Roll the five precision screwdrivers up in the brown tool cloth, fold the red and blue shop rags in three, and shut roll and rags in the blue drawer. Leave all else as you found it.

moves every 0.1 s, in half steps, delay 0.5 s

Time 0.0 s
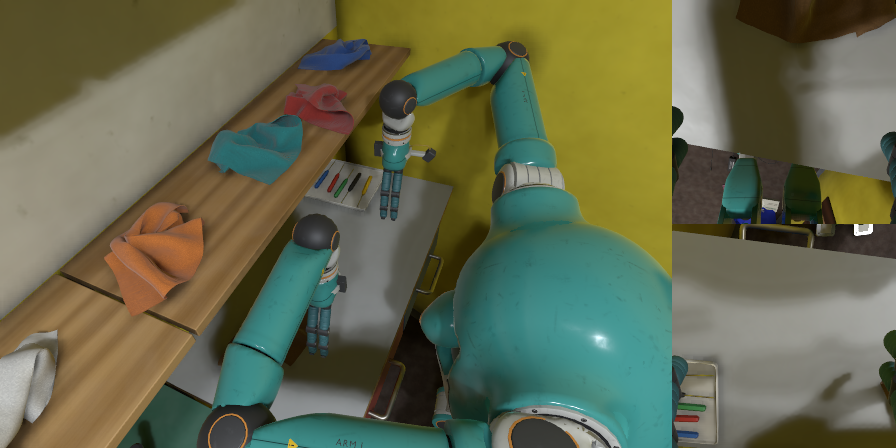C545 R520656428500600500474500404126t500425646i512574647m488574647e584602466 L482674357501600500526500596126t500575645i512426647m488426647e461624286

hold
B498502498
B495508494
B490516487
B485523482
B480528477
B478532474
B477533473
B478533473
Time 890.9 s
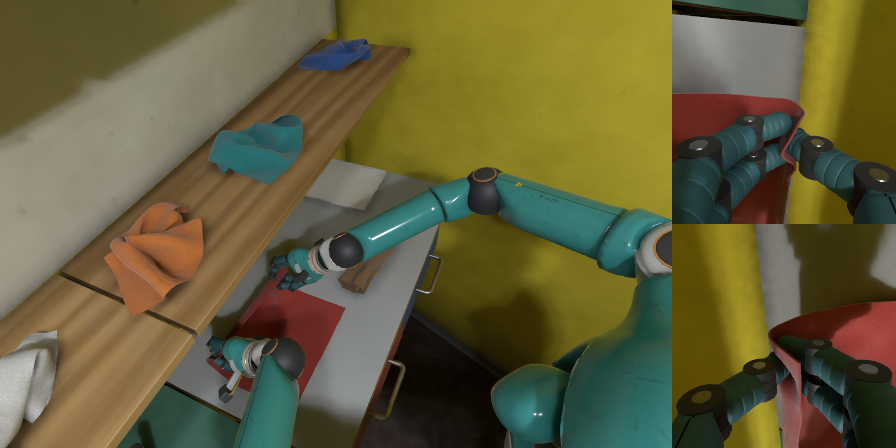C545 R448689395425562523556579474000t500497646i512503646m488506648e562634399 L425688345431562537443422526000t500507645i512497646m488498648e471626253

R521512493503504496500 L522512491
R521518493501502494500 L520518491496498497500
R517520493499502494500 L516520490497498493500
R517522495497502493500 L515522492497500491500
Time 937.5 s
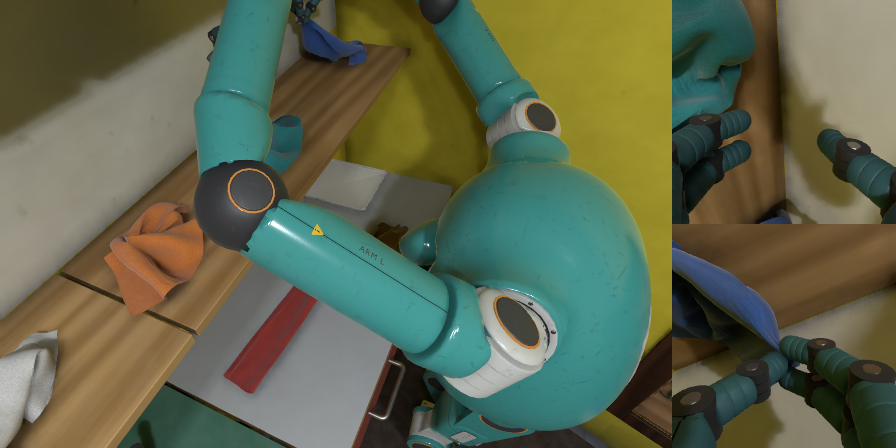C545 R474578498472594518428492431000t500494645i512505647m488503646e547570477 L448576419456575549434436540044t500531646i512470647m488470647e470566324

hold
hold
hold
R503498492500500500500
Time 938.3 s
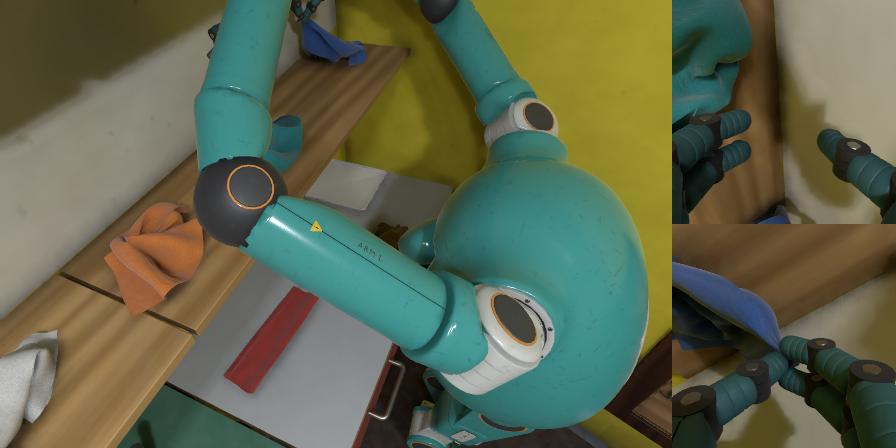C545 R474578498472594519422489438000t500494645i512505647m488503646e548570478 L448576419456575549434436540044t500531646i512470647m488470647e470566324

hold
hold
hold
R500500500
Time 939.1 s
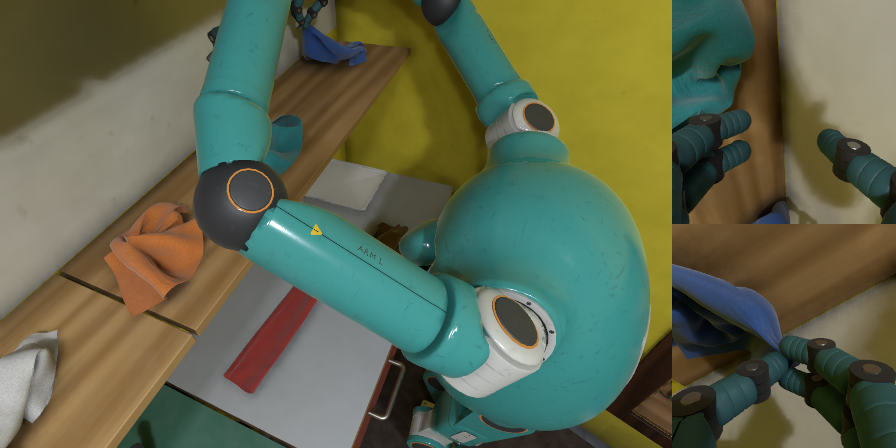C545 R474581497472594519422489438000t500494645i512505647m488503646e549572479 L448576419456575549434436540044t500531646i512470647m488470647e469566324

hold
hold
R499498492500506502500
R497498483499512504500
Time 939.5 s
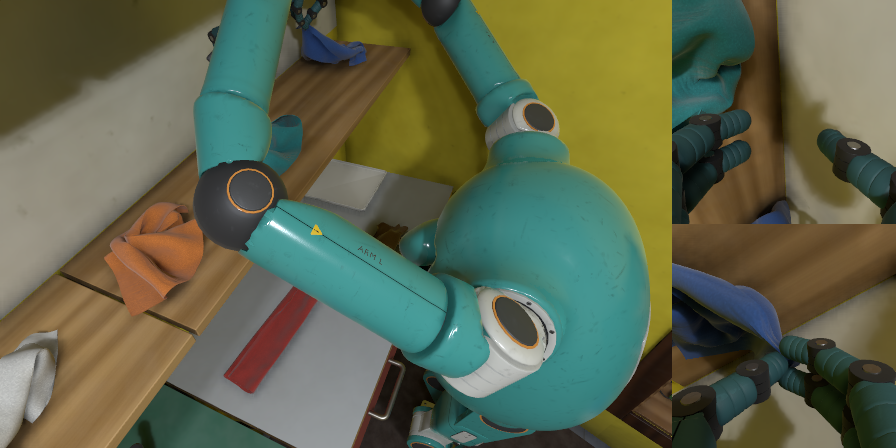C545 R474581497472594519422489438000t500494645i512505647m488503646e549572480 L448576419456575549434436540044t500531646i512470647m488470647e469566324

R496500477499518508500
R494500473498522510500
R493500470498524510500
R491500468498526510500
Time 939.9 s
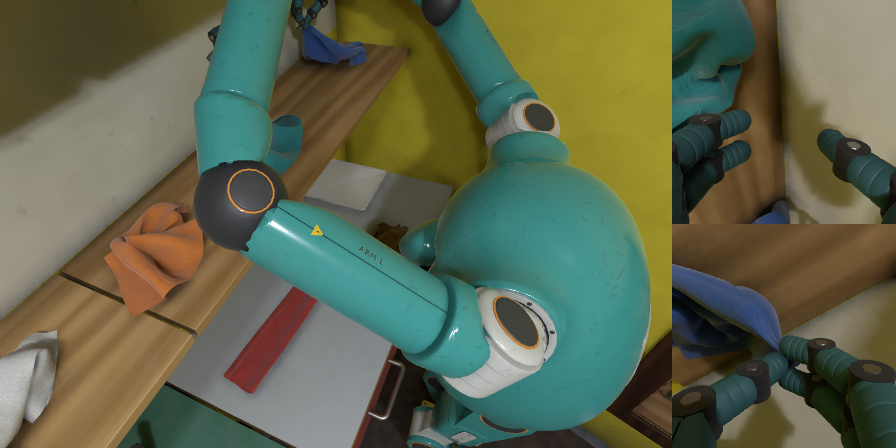C545 R474581497472594519422489439000t500494645i512505647m488503646e549572479 L448576419456575549434436540044t500531646i512470647m488470647e470566324

R491500468498526510500
R491500470499524508500
R491500470499524508500
R493500470498524510500
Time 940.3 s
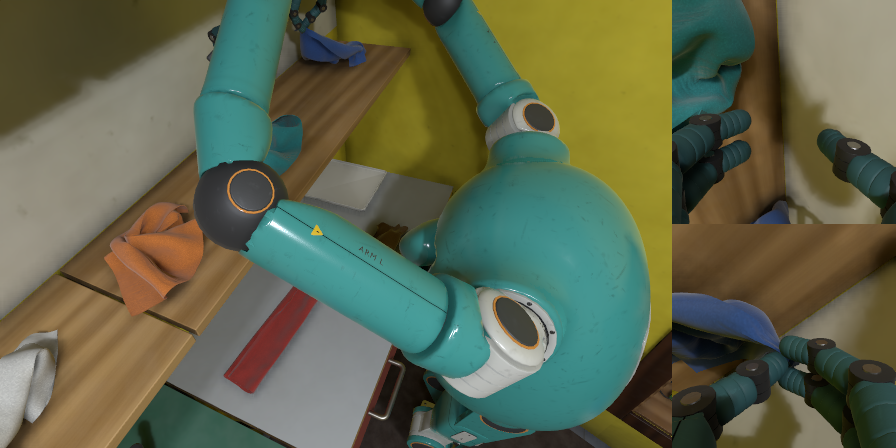C545 R473581492469592523415484450000t500494645i512505647m488503646e550573480 L448576419456575549434436540044t500531646i512470647m488470647e470566324

R494500475499518508500e501490494
R497500483499512506500e503488494
R499500492500508502500e503494496
Re500498498
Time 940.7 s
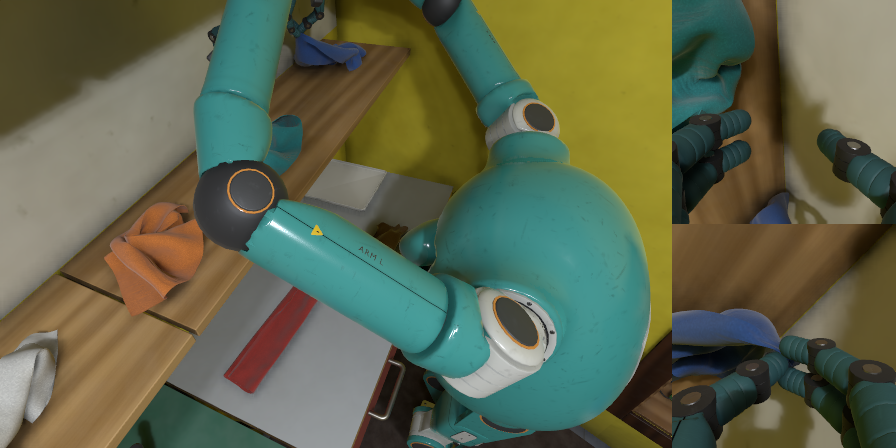C545 R470581485468591528408478467000t500494645i512505647m488503646e549572480 L448576419456575549434436540044t500531646i512470647m488470647e470566324

hold
hold
hold
hold
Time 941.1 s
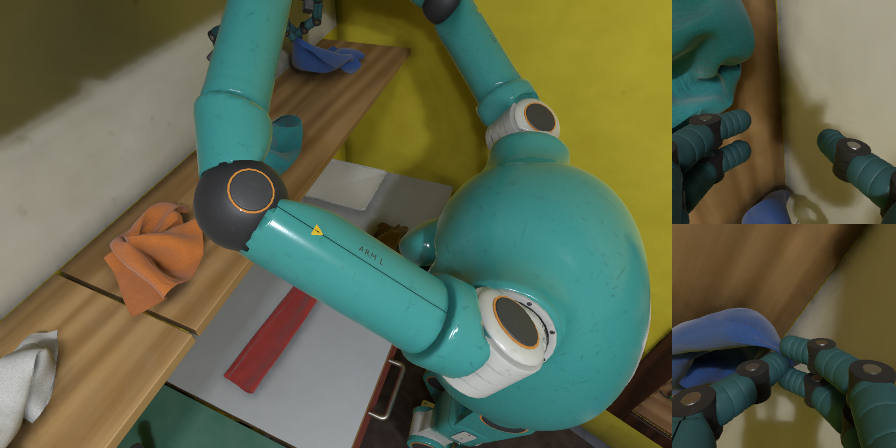C545 R469581481467589532406472479000t500494645i512505647m488502646e549571479 L448576418456575549434436540044t500531646i512470647m488470647e470566324

B498502499
B495506498
B491511497
B486515496
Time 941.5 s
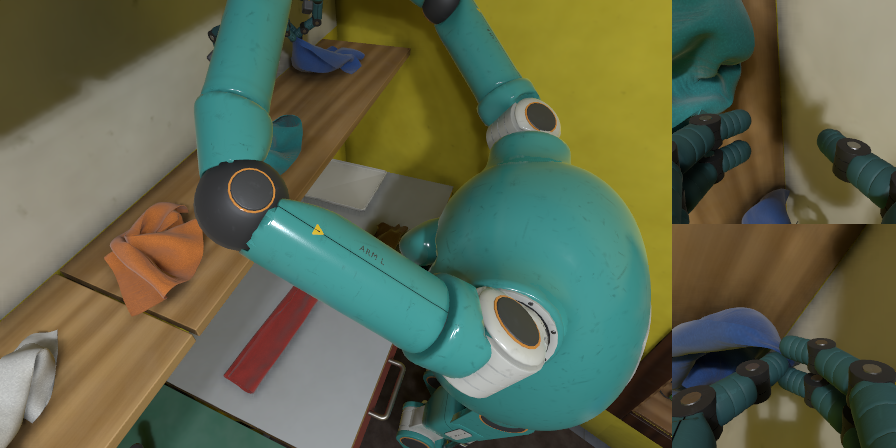C545 R469582481467589532406473480000t500494645i512505647m488502646e549571478 L448576419456575549434436540044t500531646i512470647m488470647e470566324

B482520494
B479524493
B476528492
B473531491
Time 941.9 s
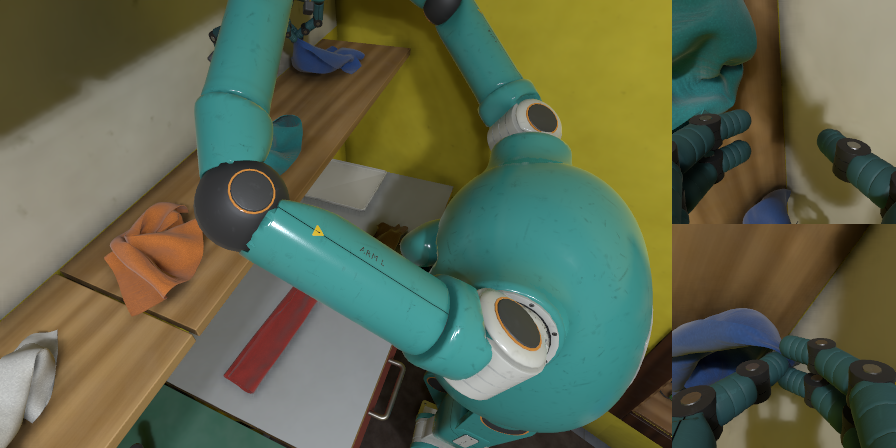C545 R470582480468589532406473480000t500494645i512505647m488502646e550571477 L449576418457575549434436540044t500531646i512470647m488470647e470566323

B470534490
B469536489
B468537489
B467538488
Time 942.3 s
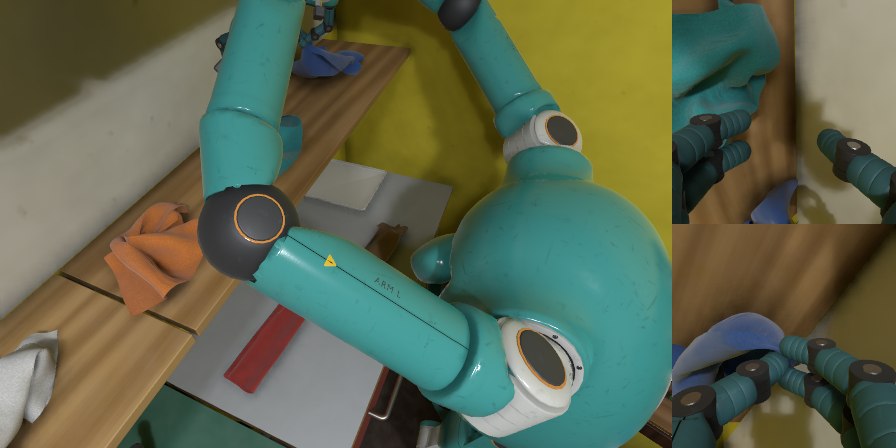C545 R476582470468589532406473482000t500494645i512505647m488502646e555571467 L454576408457575550435436541044t500531646i512470647m488470647e473566314

B467538489
B468538489
B468536489
B470534489
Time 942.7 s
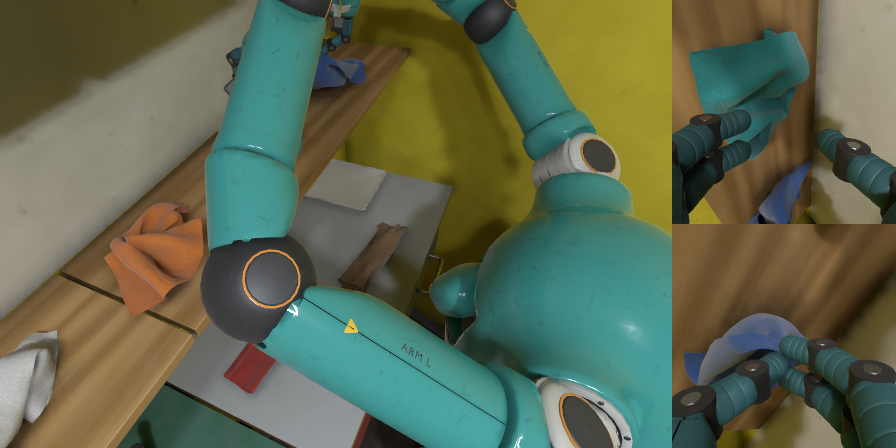C545 R486581453469589533405473485000t500494645i512505647m488502646e564571449 L462576392459575551436436543044t500531646i512470647m488470647e477566299

B472532491
B475529492
B478525492
B481522493
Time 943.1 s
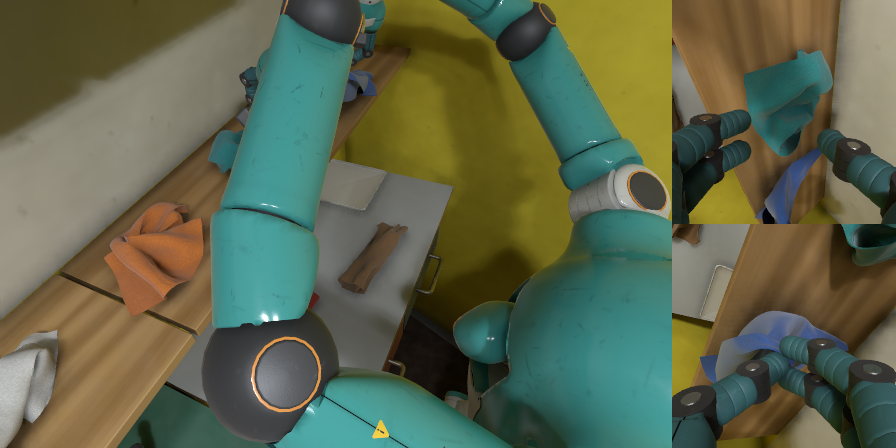C545 R496581435470589535405473488000t500494645i512505647m488502646e573571429 L469576375461575553438436545044t500531646i512470647m488470647e482566281

B485517495
B489512497
B493507498
hold
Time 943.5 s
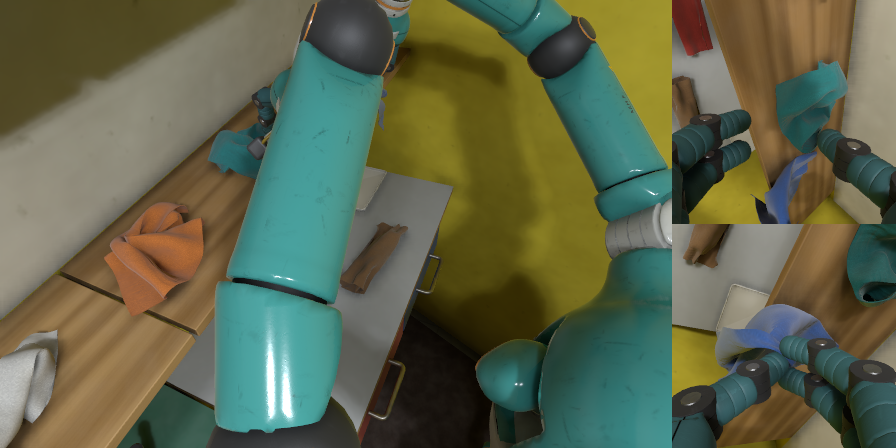C545 R503581420471589535404473491000t500494645i512505647m488502646e581571411 L475576361462575554439436547044t500531646i512470647m488470647e486566266

hold
hold
hold
hold
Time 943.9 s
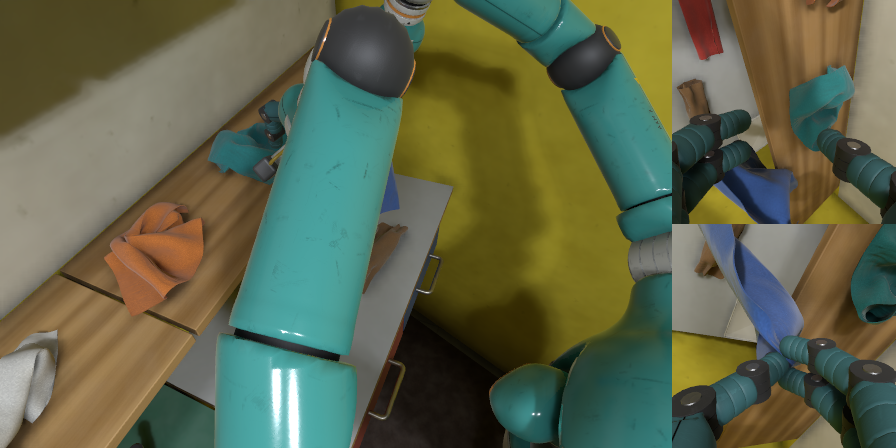C545 R507581412472589536404473492000t500494645i512505647m488502646e585571401 L478576353463575554440436548044t500531646i512470647m488470647e487566257

hold
hold
hold
hold
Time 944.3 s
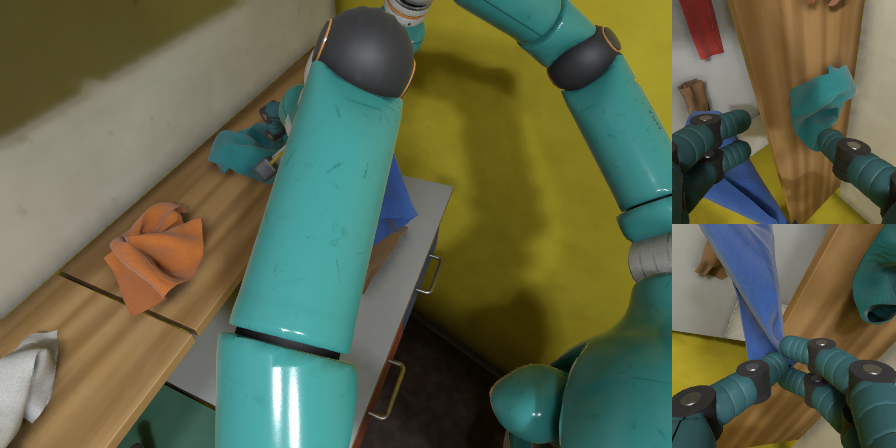C545 R507582413472589536404473492000t500494645i512505647m488502646e586571400 L478576354463575554440436548044t500531646i512470647m488470647e487566257

hold
hold
hold
hold
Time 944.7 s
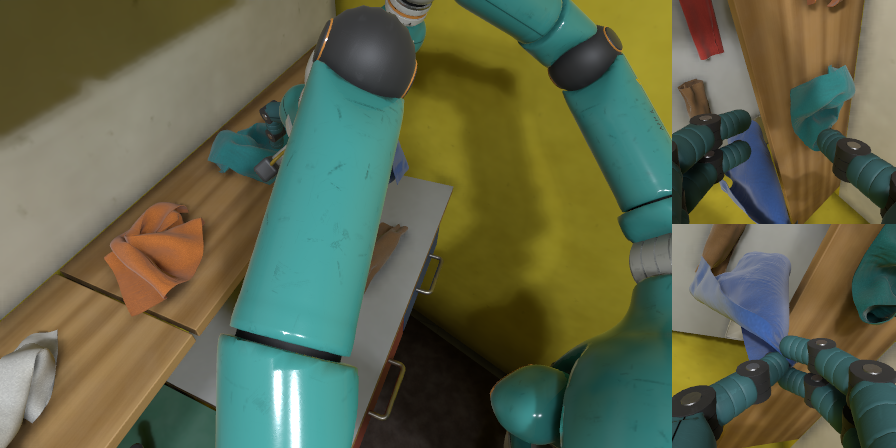C545 R507581413472589536404473492000t500494645i512505647m488502646e586571400 L479576353463575554440436548044t500531646i512470647m488470647e488566257

hold
hold
hold
hold
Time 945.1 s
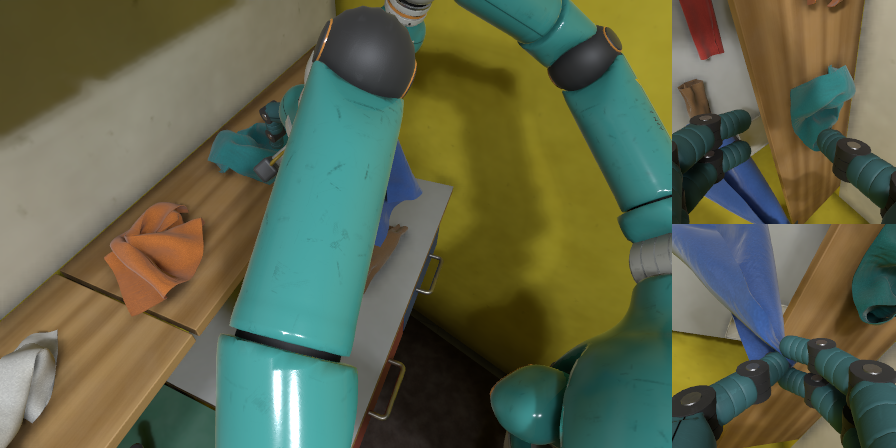C545 R507581413472589536404473492000t500494645i512505647m488502646e586571400 L479576353463575554440436548044t500531646i512470647m488470647e488566257

hold
hold
hold
hold
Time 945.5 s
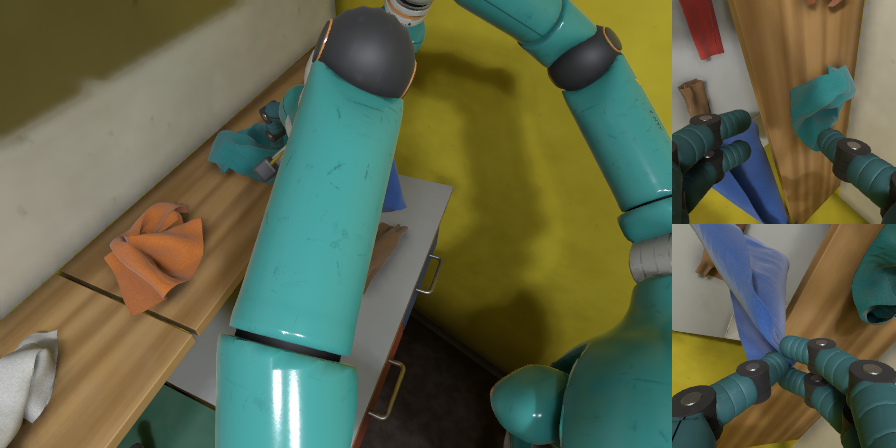C545 R507581413472589536404473492000t500494645i512505647m488502646e586571400 L479576353463575554440436548044t500531646i512470647m488470647e488566257

hold
hold
hold
hold
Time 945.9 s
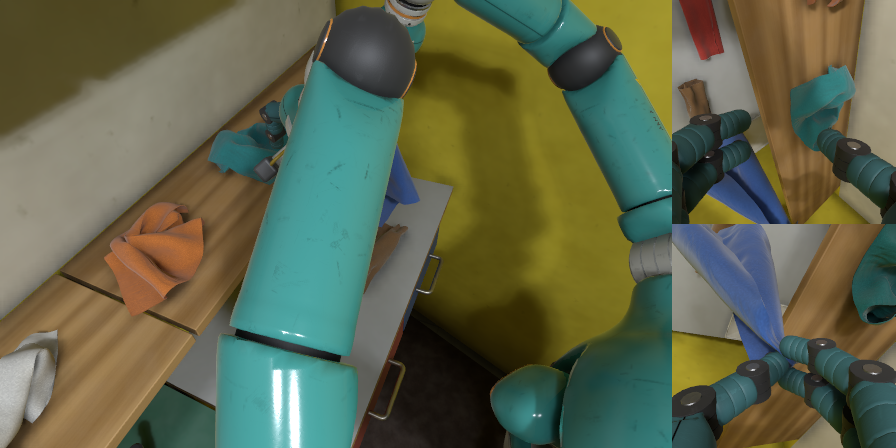C545 R507581413472589536404473492000t500494645i512505647m488502646e586571400 L479576353463575554440436548044t500531646i512470647m488470647e488566257

hold
hold
hold
hold
